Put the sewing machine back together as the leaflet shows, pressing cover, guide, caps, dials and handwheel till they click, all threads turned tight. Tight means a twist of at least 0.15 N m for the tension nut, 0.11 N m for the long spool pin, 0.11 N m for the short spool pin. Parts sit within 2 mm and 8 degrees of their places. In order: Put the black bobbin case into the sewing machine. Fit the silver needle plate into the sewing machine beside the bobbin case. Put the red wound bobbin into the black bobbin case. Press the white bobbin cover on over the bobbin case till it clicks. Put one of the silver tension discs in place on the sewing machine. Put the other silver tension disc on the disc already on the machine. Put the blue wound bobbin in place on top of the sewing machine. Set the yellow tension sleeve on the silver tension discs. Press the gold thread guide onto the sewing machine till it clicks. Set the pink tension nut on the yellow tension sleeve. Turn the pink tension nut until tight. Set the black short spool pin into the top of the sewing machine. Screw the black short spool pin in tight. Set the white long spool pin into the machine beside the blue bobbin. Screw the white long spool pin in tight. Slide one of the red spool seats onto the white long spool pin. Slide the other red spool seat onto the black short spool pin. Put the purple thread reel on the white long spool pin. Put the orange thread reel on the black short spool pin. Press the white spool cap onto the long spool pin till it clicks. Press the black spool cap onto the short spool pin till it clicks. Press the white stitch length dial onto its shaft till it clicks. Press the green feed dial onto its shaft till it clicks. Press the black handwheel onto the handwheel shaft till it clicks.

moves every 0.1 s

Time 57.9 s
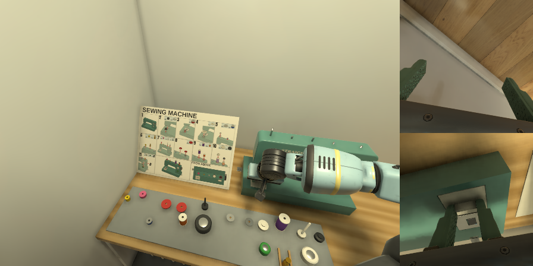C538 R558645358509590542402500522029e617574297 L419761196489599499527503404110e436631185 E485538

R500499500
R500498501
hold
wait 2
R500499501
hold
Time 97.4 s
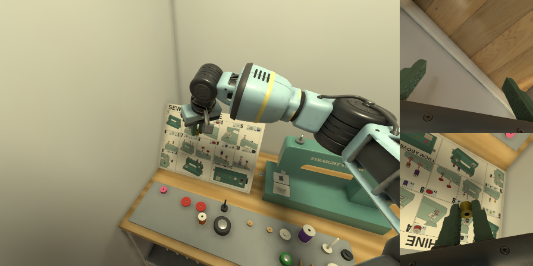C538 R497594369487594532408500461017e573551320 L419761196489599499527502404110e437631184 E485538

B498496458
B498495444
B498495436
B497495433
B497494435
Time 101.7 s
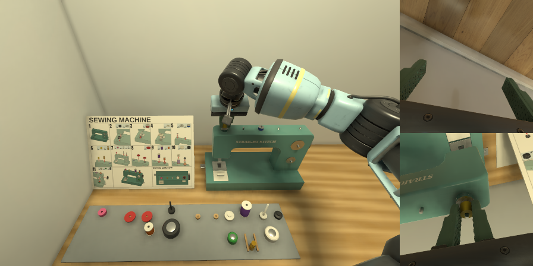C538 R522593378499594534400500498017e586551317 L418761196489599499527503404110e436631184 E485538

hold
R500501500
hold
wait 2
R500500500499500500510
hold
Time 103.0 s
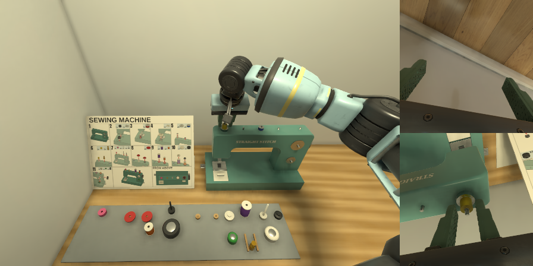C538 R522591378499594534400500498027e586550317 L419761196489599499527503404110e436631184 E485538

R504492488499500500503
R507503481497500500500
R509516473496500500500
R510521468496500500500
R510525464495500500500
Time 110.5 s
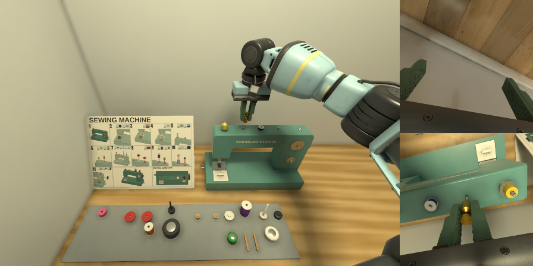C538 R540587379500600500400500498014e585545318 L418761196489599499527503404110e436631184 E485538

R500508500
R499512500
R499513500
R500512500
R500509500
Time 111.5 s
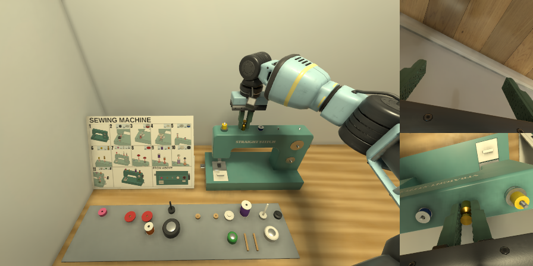C538 R540596379500600501400500498014e585550318 L418761197489599500527503404110e436631185 E485538

R500518500
R500518500
hold
hold
hold
R500509500
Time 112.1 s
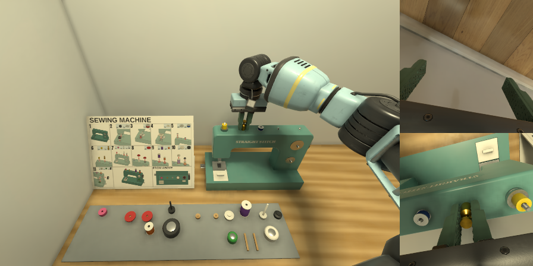C538 R540597379500600501400500498015e586550318 L419761197489599499527503404110e436631185 E485538

R500506500
R500502500
R500499500
hold
R500499500
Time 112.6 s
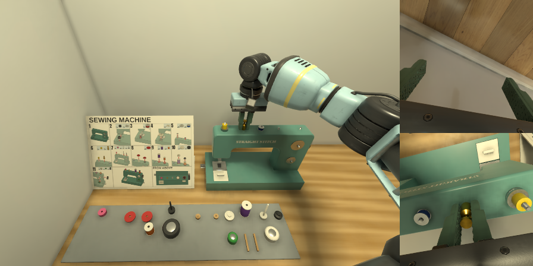C538 R540596379500600500400500498015e585550317 L419761196489599499527503404110e436631184 E485538

R500499500
hold
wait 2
R500500500
R500499500
hold
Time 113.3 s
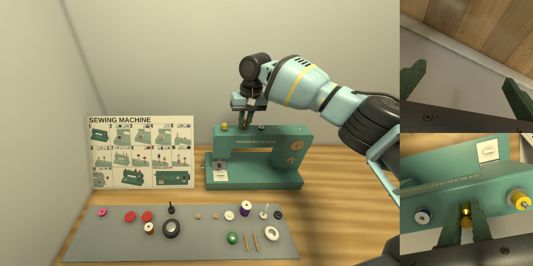C538 R540596379500600500400500498015e585550317 L418761196489599499527503404110e436631184 E485538

hold
R500503500
R500507500
R500511500
R500514500
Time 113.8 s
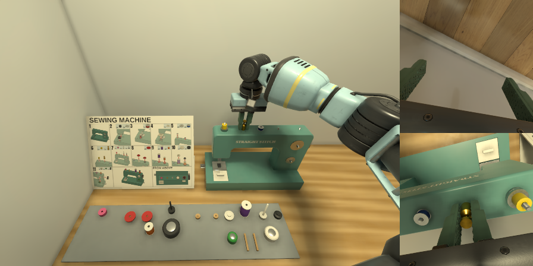C538 R540597379500600501400500498015e585551318 L418761197489599500527503404110e436631185 E485538

R500517500
R500519500
R500519500498500500500
hold
hold
R500512500e502501499
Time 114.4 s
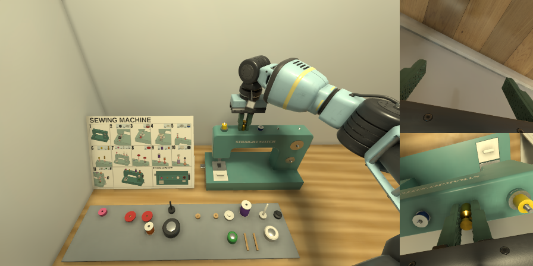C538 R540598380500600501400500498015e585551318 L419761197489599500527503404110e436631185 E485538

R500507500
R500503500
R500499500
R500498500
hold
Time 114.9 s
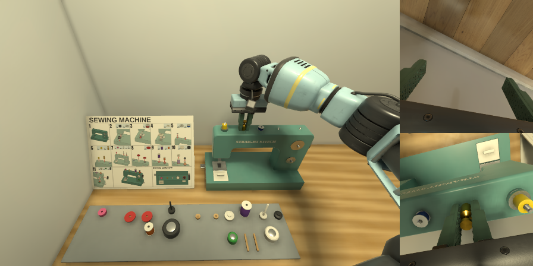C538 R540598379500600500400500498015e586550317 L418761196489599499527503404110e436631184 E485538

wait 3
R500499500
hold
R500500500500500500510
hold
hold
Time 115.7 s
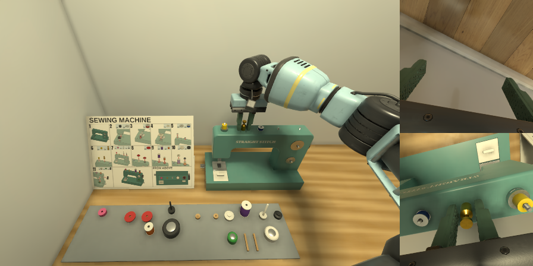C538 R540597379500600500400500498025e586550317 L418761197489599499527503404110e436631185 E485538

hold
R500501500
R500495500
R500488500
R500479500
R499474499
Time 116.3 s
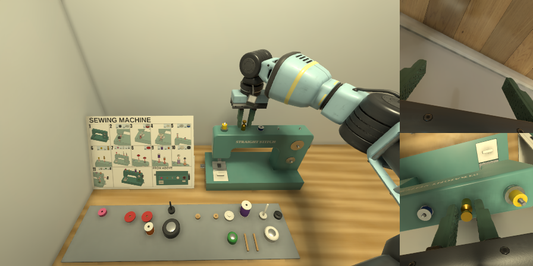C538 R540593379500600500400500498025e585548318 L418761197489599499527503404110e436631184 E485538

R497476495500501500500
R495485489500503500516
R491499480500506500500
R486510473500508500500
R482520471499510500500
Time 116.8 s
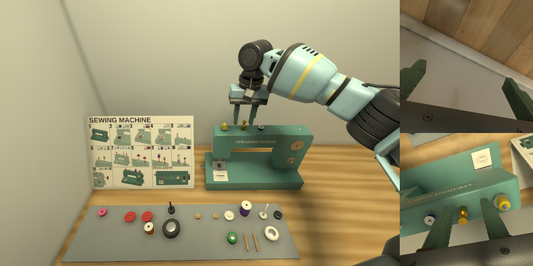C538 R536588371500600500400500506041e588547317 L418761196489599499527503404110e436631185 E485538

R477526473499510500500e504511499
R473532477500511500500
R470535481500512500500
R468537483500512500500
R467538484500512500500
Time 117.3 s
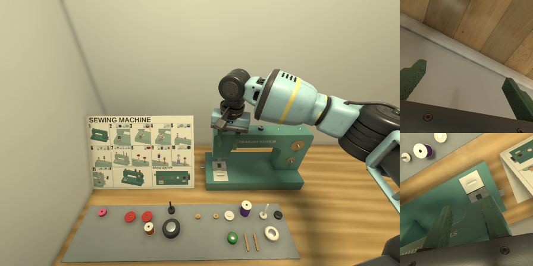C538 R521604359500600500404500526041e586555317 L418761196489599499527503404110e436631184 E485538

R467538484500512501500
R469537485500511501500
R475530488500509500500e482512501
R482521491500507500500
R490510496
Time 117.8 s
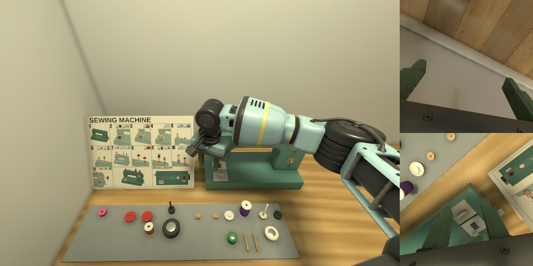C538 R507621352500600500410500544041e576563318 L418761197489599500527503404110e436631185 E485538

hold
hold
hold
E498500
E481504
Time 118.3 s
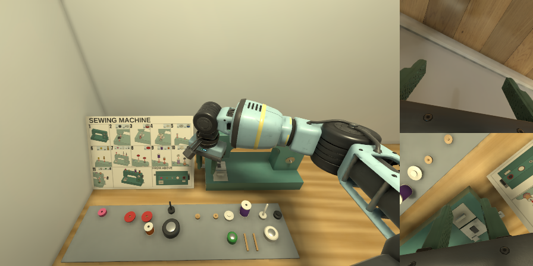C538 R505622352500600500410500544041e575564319 L419761196489599499528503404110e436631185 E484538

E453510
E424516
E409519
E417517
E445512
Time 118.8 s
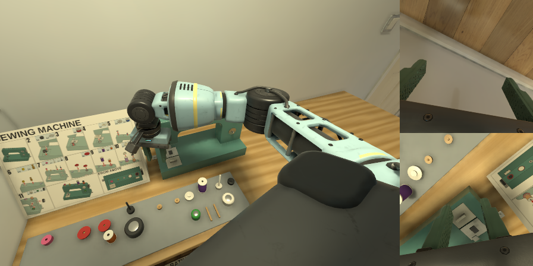C542 R459620345500600500400500507041e536562341 L436759168490599495562503421110e457629164 E462542

hold
hold
hold
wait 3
B500500501
B501501508
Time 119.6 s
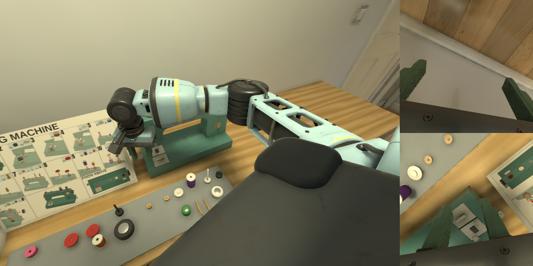C543 R452620342500600500400500501041e529562343 L440759165490599495566503425110e461629162 E459543

B501503521
B502506537
B503508551
B503509562
B503510569
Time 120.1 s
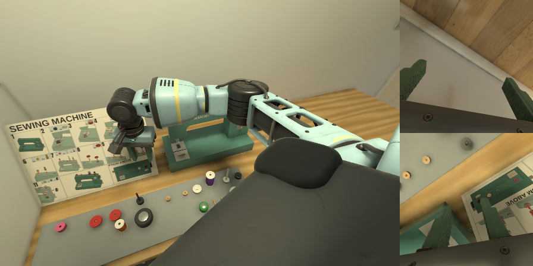C543 R452620342500600500400500501041e529562343 L440759165490599495566502425110e461629162 E459543

B504510572
B504510572
B503510569
B503510562
B503508552
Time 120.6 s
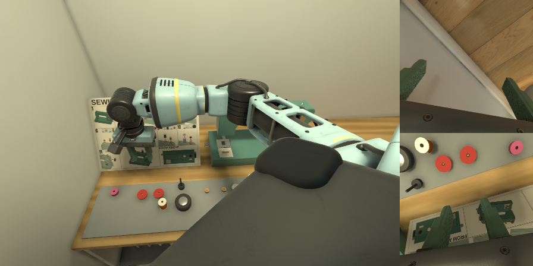C543 R452620342500600500400500501041e529562342 L440759165490599495566503425110e461629162 E459543

B502506539
B501503525
hold
hold
hold
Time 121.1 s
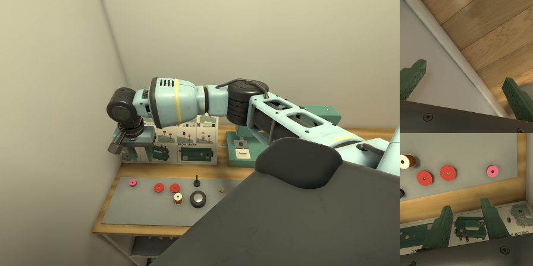C543 R452620343500600500400500501041e529562343 L440759165490599495566503425110e461629162 E459543

hold
hold
hold
R500501500
R497505500500502500500
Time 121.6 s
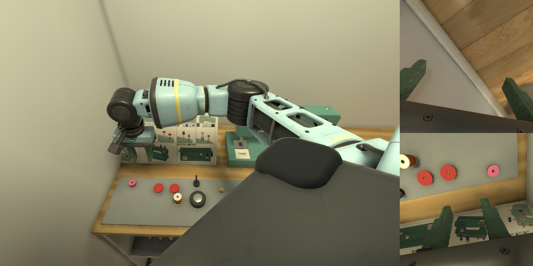C543 R451620343500600500400500501041e529562343 L440759165490599495566503425110e461629162 E459543

R492512499500504500500
R484523497500508500500
R477533496500512500500
R473538494500513500500
R473538495500513500500
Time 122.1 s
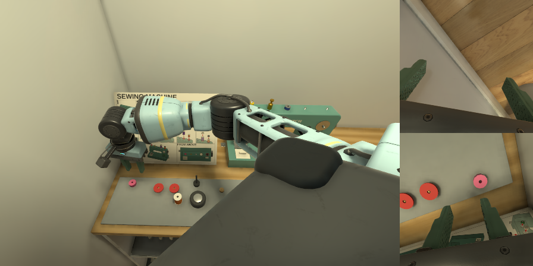C543 R441636340500600500402500519041e519569337 L440759165490599495566503425110e461629162 E459543

R477533496500510500500
R483526496501506500500
R488517498501503501500
R493511499
R497504500
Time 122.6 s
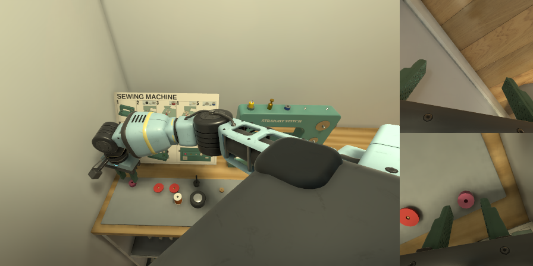C543 R434646339500600500404500528041e509575329 L440759165490599495566503425110e461629162 E459543

hold
R500500500
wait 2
R501504501500497500500
R501508501500494500500
R501513501500493500500e497502497
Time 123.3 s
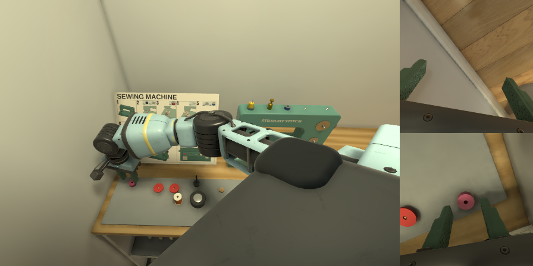C543 R434648339500600500403500523041e509576329 L440759165490599495566503425110e461629162 E459543

R501515501500493500500e497503496
R501515501e497505496
R501514500
R500508500500499500500
R499505500
